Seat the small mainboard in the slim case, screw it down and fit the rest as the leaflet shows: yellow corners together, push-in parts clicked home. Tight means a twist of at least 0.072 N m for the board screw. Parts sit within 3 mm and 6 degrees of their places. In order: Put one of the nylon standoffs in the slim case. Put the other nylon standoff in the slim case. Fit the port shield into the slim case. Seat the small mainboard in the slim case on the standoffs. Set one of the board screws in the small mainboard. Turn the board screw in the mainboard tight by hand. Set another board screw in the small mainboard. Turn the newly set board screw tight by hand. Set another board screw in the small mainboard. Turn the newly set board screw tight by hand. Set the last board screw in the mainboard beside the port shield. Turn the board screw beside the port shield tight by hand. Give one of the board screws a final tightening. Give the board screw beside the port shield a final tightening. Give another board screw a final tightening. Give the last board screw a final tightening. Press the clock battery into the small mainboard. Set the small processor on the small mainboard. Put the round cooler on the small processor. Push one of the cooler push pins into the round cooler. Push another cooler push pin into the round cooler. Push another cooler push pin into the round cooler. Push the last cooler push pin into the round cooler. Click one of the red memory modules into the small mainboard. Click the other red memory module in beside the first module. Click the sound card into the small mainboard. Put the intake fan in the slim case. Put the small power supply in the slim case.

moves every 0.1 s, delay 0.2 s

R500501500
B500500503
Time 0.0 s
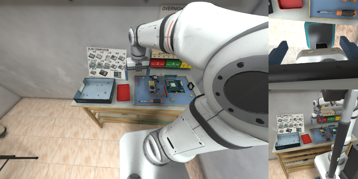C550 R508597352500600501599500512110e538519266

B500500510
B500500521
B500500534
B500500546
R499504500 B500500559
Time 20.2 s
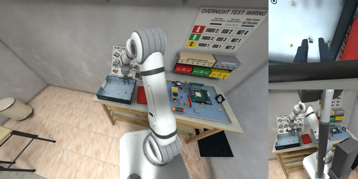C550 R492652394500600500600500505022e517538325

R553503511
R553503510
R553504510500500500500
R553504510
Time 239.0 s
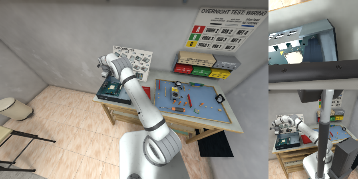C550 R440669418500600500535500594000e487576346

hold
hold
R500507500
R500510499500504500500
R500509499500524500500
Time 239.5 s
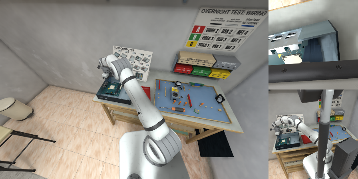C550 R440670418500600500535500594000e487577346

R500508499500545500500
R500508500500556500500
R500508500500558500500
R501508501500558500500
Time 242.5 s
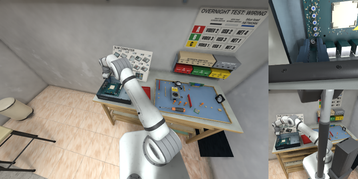C550 R440670418500600500478500403014e487576346

R500505500500500500500
hold
hold
hold
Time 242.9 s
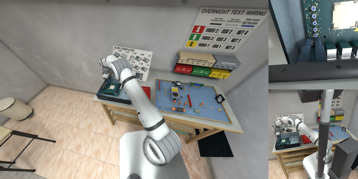C550 R440671418500600500478500402008e487577346

R500504500500515500500
R500504500500530500500
R500504500500535500500
R500504500500533500500
R501504500500521499500
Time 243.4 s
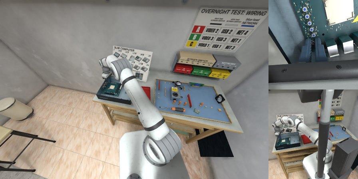C550 R440671418500600500441500419007e487577346

hold
hold
hold
R500504500500500500514
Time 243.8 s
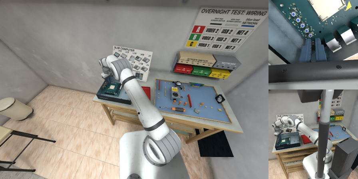C550 R440671418500600500432500427008e487577346

R500504500500500500505
hold
hold
hold
hold
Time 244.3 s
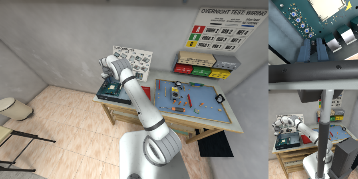C550 R440671418500600500432500427013e487577346

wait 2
R501492500
R502482500500497500487
R504482499501485500500
R507490498500472500500
R510497498500464500500
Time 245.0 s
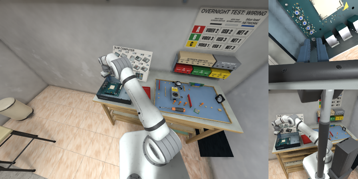C550 R440664418500600500439500421008e488573345

R514500497500460500500
R516502496499458500500
R516503496499456500500
R515504496500454500500
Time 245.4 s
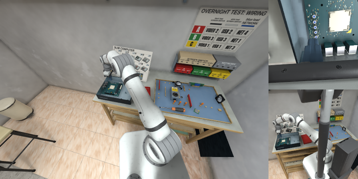C550 R446662416500600500492500400000e491568344

R515503496500452500500
R516503496499449500500
R516504497499447500500
R516504497500446500500
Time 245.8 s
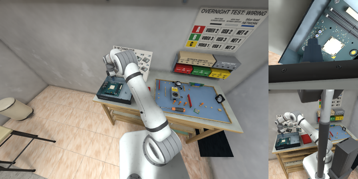C550 R453662415500600500560500420000e495564342

R516503496500445500500
R516503496499446500500
R516504496499447500500
R516504496500448500500
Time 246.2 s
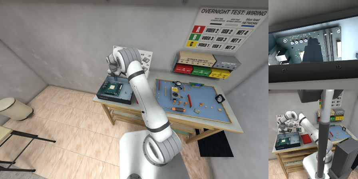C550 R460662413500600500599500488000e498560341

R516503496500449500500
R516504497500452500500
R515504497500455500500
R514505496500457500500
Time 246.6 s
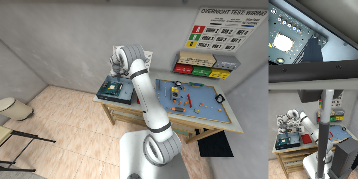C550 R467662412500600500581500559000e502557340

R513506497499459500500
R511509498499461500500
R507512498500465500500
R504518498500478500500
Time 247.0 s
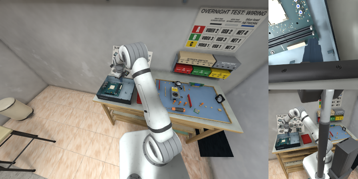C550 R472663411500600500531500595000e505555340

R502521499500491500500
R501517500
hold
hold
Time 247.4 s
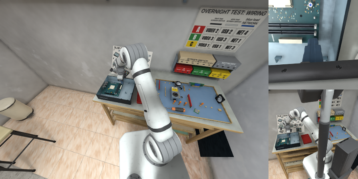C550 R473669410500600500511500599000e505557342

hold
R500507500
R500510500500504500500
R500509500500524500500
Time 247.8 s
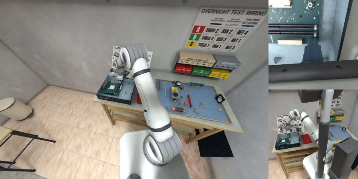C550 R473670410500600500511500599000e504557342

R500508501500546500500
R500508501500556499500
R501508500500558499500
R501508500500558500500
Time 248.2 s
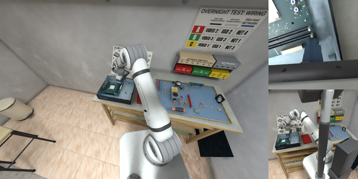C550 R473670411500600500562500578000e504558342

R501508500500558500500
R501508500500558499500
R501508499500558499500
R500508500500558500500
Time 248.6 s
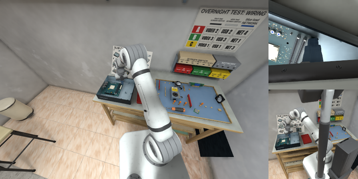C550 R473670411500600501600500504000e504558342

R500508500500558500500
R500508501500557500500
R501508501500557500500
R501508501500558500500
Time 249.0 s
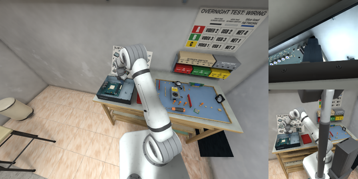C550 R473670410500600500569500427000e504558342

R502508501500554499500
R502508500500534499500
hold
R501508500500502500500
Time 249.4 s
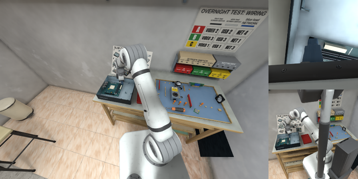C550 R473670411500600500504500400000e504558342

hold
hold
R501505500
R501502500499500499514
R501501500
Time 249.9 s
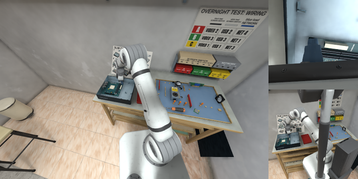C550 R473670411500600501502501400000e504558342

R500502500500499500500
hold
hold
R500503500
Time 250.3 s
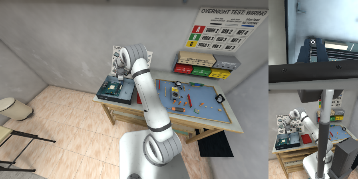C550 R473670410500600500502500400014e504558342

hold
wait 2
R500506500
R500509500500500500486
hold
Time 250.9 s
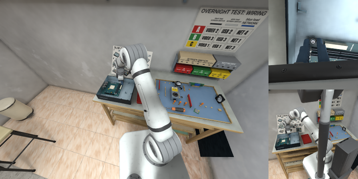C550 R473670410500600500503500400014e504558342

hold
hold
hold
hold
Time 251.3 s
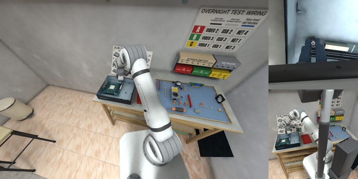C550 R473671411500600500503500400008e504558342

R500504499500515500500
R500504499500530500500
R501504499500535500500
R501504499500533500500
R500504499500521500500
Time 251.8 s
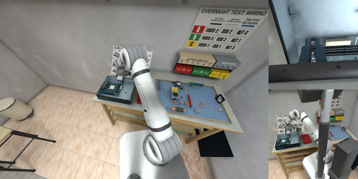C550 R473671410500600500469500405008e504558342

hold
hold
hold
R500504499500500500514
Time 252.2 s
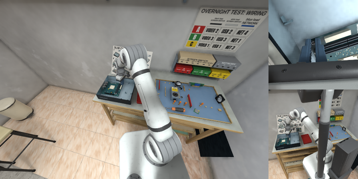C550 R473671410500600500452500412008e504558342

R500504499500500500505
hold
hold
hold
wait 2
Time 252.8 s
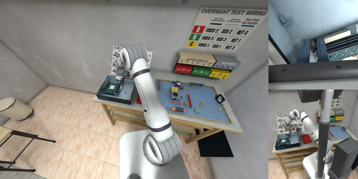C550 R473671410500600500452500412013e504558342

hold
R500492500
R500482499500497500487
R499482496500484500500
R498490493500470500500
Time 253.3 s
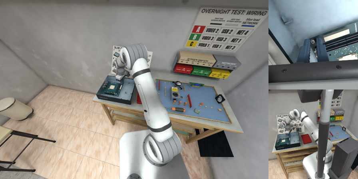C550 R473666410500600500453500412013e505556341

R498497490500462500500
R498500486500459500500
R497501484500456500500
R496503483499454500500
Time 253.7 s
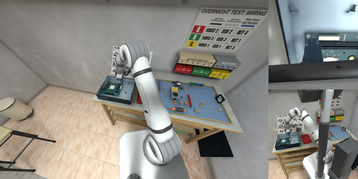C550 R472662406500600501503501400000e505551337

R496504483499452500500
R496504484500449500500
R497504483500446500500
R497504483500445500500
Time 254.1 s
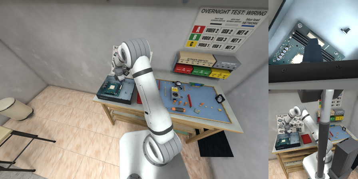C550 R470662398500600501576500435000e505548333

R497504484499445500500
R496504484499445500500
R496503483500446500500
R497503483500447500500
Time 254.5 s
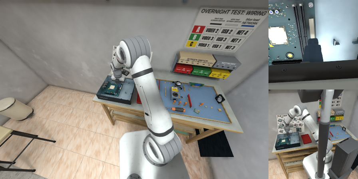C550 R469662392500600500600500501000e504545329

R497504483499450500500
R496504484499452500500
R496505485500455500500
R498507486500458500500
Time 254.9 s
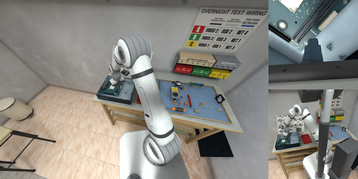C550 R468662385500600500572500569000e503543325

R498509490500460500500
R498513492499464500500
R499518495500477500500
R500521498500490500500
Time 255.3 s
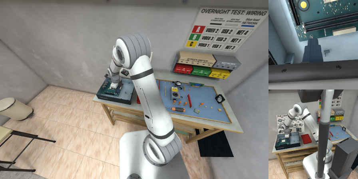C550 R467665380500600500521500598000e502542324

R501516499
hold
R500504500
hold
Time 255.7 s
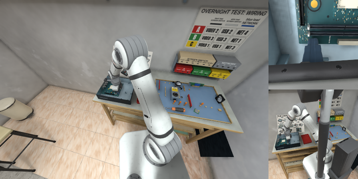C550 R467670379500600500512500599000e501544326

hold
R500507500
R500510500500504500500
R500509500500523500500
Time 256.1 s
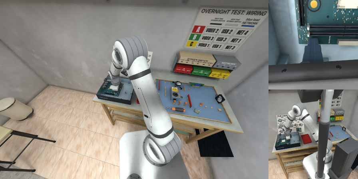C550 R466670379500600500512500599000e501544326

R500508500500545500500
R501508501500556500500
R501508501500558500500
R501508501500558500500
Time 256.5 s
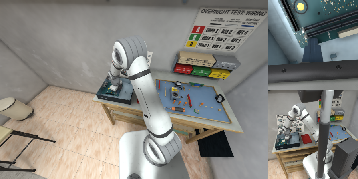C550 R466670380500600500570500571000e501545327

R501508500500558499500
R501508500500558499500
R501508499500558500500
R501508500500558500500
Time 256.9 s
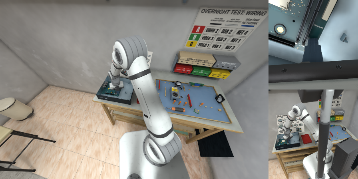C550 R466670380500600500600500505000e500545327

R501508500500558500500
R500508500500558500500
R500508501500558500500
R500508501500558500500
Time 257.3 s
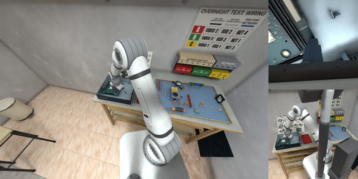C550 R466670380500600501568501427000e501544327

R500508501500553500500
R500508501500533500500
R500508500500513499500
hold
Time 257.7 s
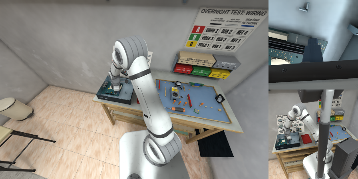C550 R466670380499600500504500400000e501544327

hold
R500505500
R500502500500499500514
hold
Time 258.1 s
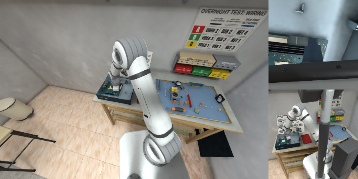C550 R466670379500600500502500400000e501545326

R500502500
hold
hold
hold
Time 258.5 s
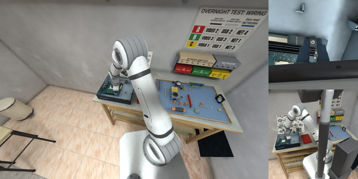C550 R466670379500600500502500400014e501544326

R500506500
R500508500500500500486
hold
R500505500
hold
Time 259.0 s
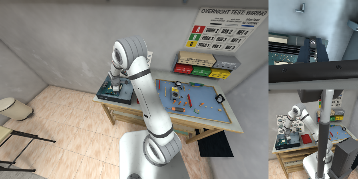C550 R466671379500600500502500400008e501545326

hold
hold
R500505500500515500500
R500505500500529500500
R501505500500535500500
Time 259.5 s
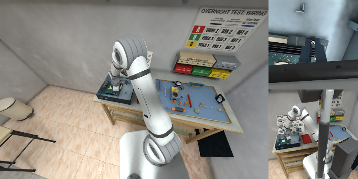C550 R466671380500600500488500401008e500545327

R501504500500533500500
R500504500500521500500
R500504500
hold
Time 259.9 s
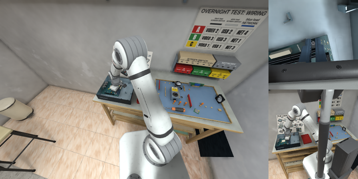C550 R467671379500600500452500413007e501545327

hold
R500504500500500500515
R500504500500500500505
hold
hold
